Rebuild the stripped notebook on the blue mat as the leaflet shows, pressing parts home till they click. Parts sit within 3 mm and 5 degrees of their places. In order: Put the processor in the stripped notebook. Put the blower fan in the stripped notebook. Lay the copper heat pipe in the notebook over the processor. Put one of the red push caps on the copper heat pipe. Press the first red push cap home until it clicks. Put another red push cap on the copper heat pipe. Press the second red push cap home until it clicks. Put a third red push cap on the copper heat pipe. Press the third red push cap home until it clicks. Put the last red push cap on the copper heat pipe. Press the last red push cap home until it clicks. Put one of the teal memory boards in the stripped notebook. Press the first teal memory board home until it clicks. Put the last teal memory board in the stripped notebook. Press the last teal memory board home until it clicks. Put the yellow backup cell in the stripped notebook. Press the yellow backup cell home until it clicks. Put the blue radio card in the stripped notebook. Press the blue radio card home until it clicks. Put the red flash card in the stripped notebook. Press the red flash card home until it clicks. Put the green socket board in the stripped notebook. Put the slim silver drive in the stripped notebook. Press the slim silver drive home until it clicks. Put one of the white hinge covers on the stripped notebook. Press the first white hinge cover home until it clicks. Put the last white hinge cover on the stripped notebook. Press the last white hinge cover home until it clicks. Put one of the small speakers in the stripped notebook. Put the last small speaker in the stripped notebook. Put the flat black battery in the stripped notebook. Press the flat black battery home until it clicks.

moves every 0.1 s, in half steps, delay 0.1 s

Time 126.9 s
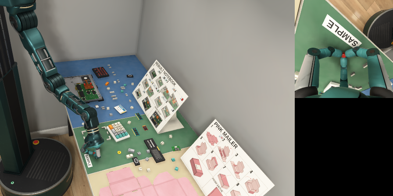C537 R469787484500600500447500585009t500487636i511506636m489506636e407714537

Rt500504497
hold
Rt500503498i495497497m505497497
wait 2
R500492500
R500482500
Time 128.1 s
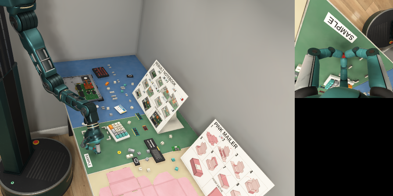C537 R468779487500600500445500583008t500488635i510506635m489506635e405716539

R474484601500486500500
R471498610501486503500
R471500610501486503500
R474502609502486501500
R474502609502484501500
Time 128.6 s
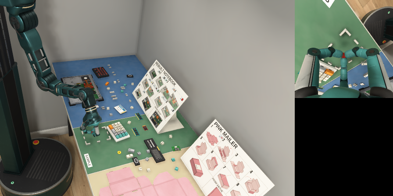C537 R461775514500600499435500576008t500488635i510506635m489506635e392725554

R472502609502484501500
R472500609500486500500
R472500609500486500500
R472502609502486501500
R474502609502486501500
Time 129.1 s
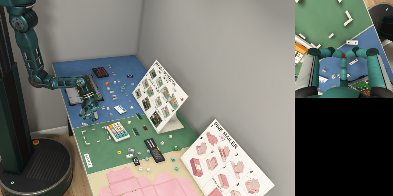C537 R454775543500600499425501567008t500488635i510506635m489506635e377729565

R474500609502486501500
R472500609502484501500
R472500609502484501500m505496496
R474500609502486501500
R474502609502486501500
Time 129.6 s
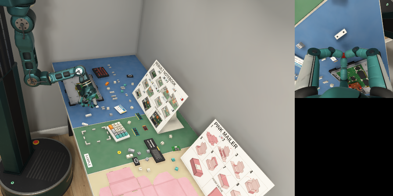C537 R446775572500600499417501556008t500488635i510506635m489506635e368730566

R472502609502486501500
R472500609502486501500m505496496
R474500609501484503500m505496496
R474500609501484503500m505496496
R474500607502486501500m505496496
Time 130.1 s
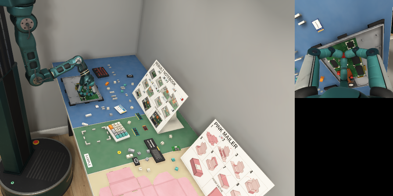C537 R439776601500600499410501544008t500488635i510506635m489506635e371730568

R477502600502488501500m505496496
R481504578502490501500i496496496m505496496
R487506555502492501500i496496496m505496496
R491510527i496496497m504496497
R498512508i496496497m504496497
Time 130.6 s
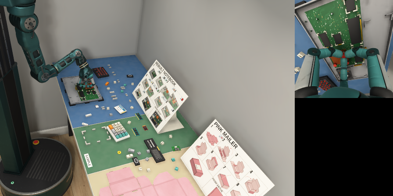C537 R434777622501600499407501535008t500488635i510506635m489506635e376729576

R501512498t500503499i496496497m504495497
R501510498i496496497m504495497
R500506500i496496496m504495496
R500504500t500503498i496496497m504495496
Ri496496497m504495496
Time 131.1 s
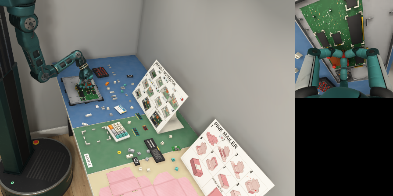C537 R433779622500600500407500535008t500487636i510506635m489506635e376729577

Ri496496497m504495496
Ri496496497m504495496
Ri496496497m504495496
Ri496496497m504495496
R499502502i496496497m504495496
R499504502i496496497m504495496
R499508502i496496497m504495496
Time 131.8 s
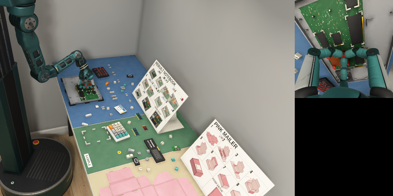C537 R433780622500600500407500536008t500487636i510506635m489506635e376729576

R500510500i496496497m504495496
R500508500i496496497m504495496
Ri496496497m504495497
Ri496496497m504495497
R500500500i496496497m504495497
Ri496496497m504495497
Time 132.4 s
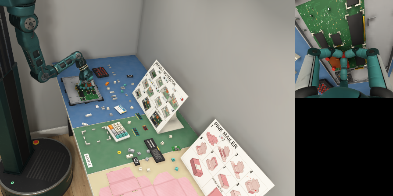C537 R433781622500600500407500536008t500487635i510506635m490506635e376729577

Rt500504498i496496497m504495497
Rt500503498i497497497m503496497
Rt500501499i499499499m501499499
Rt500499500i501500500m499500500
Rt500498500m499501500
Rt500498500i502501500m498501500
Rt500497500i502501500m498501500
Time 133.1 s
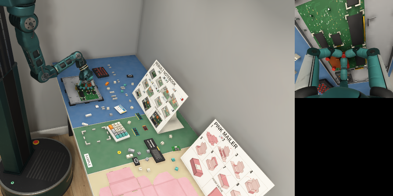C537 R433781622500600500407500536010t500486636i511506636m489507636e376729576

Rt500498500i502501500m497501500
hold
Rm497502501
R500498500
R500494500
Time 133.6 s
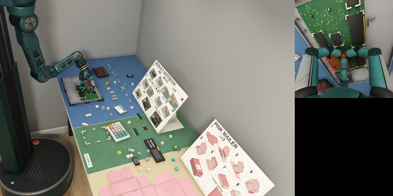C537 R433781622500600500407500536015t500484636i513508636m487507635e376729576

R500482500m498501501
R500474500500498500500i501500500
R500480500
Rt500499501i501501501
hold
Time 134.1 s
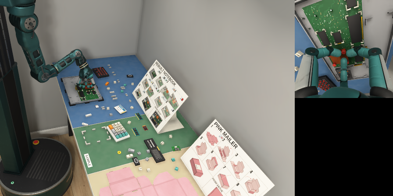C537 R433777622500600500406500535017t500483636i514508636m485509636e376729577

hold
R502502501t500505500i496498500m504498500
R502504501
Rt500505500i496497500
R500504500t500504500i496497500m504498500
R500504500t500504500i496497500m504498500
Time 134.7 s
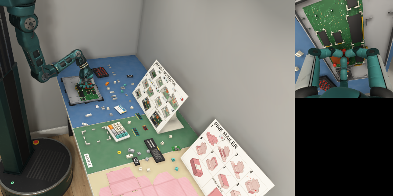C537 R434778622500600500406500535009t500488636i510506637m488507636e376729577

R500504500t500505500i495497500
R500504500t500505500i495497500m504498500
R501504498t500504500m504498501
R501504498t500504499m504498500
R500508500t500506495i492495493m506497495
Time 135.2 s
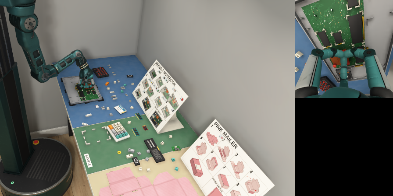C537 R434778622500600500406500535000t500492638i507504638m492504638e376729577

R500514500t500515488i481489482m517490484
R500522500t500522480i473484469m524486472
R500524500t500522480i472484468m526485470
R498530499
R498532499
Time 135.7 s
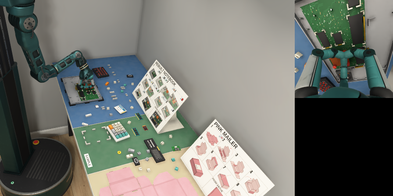C537 R434780622501600500406501535000t500494635i506503635m494504635e376728577

R498536499
Ri473484470
Rm525485472
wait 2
R501512503499498504500t500518485i476486475m522487476
R507492511499496504500t500502494i492495490m507496490
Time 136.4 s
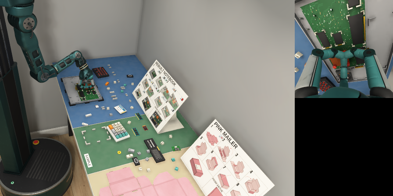C537 R434780622502600501406501535000t500494635i506503635m494504635e376728577

R527480540499488502500t500482501i514508499m486508499
R546476567500480500500t500475501i522513501m479512501
R556482581500476500500t500478503m480512504
R559492584500474500500
R559496584500476500500
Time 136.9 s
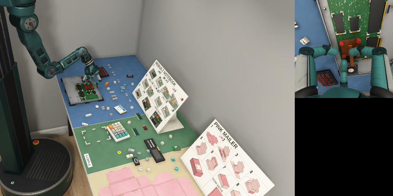C537 R442776634500600500403500522037t500472636i523513636m477513635e384726587

R555498578501478498500
R543498562501482498500
R530498543501486498500
R514498521
hold
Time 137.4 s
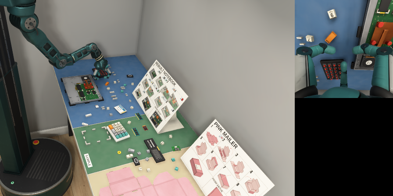C537 R455775652500600499400500504047t500468636i528516636m473516636e396717602

hold
hold
B505500493
B514500480
R504502499 B524499463
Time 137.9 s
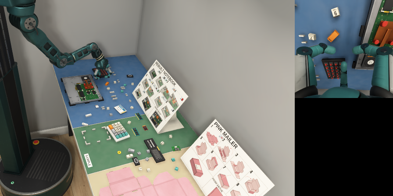C537 R456775652500600500400500504047t500468636i528516636m473516636e397716602

R509504497 B532499450
B539498439
R505502495 B545497432
B548497426
B549497426
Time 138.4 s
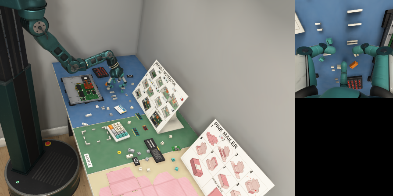C537 R488776627500600499403500523047t500468636i528516636m473516636e420716589

B548497427
B545497431
B540497438
B533498450
B525499464
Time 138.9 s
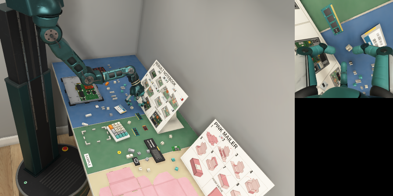C537 R522776583500600500412500547047t500468636i528516636m473516636e446716564

R495496505 B516499478
hold
R495498507
hold
R498500502500500500500
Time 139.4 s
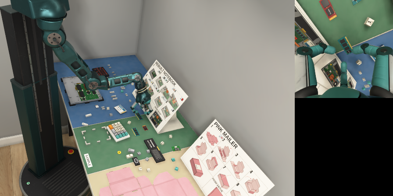C537 R530776569500600500416500553047t500468636i528516636m473516636e453716556

hold
hold
hold
hold
hold
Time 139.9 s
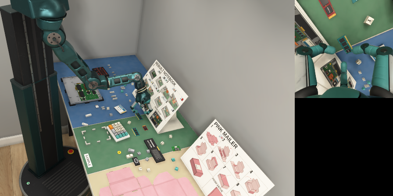C537 R530776570500600500415500553047t500468636i528516636m473516636e453716556

R503504497
R507510494
R507510494
R502508498
R500508500
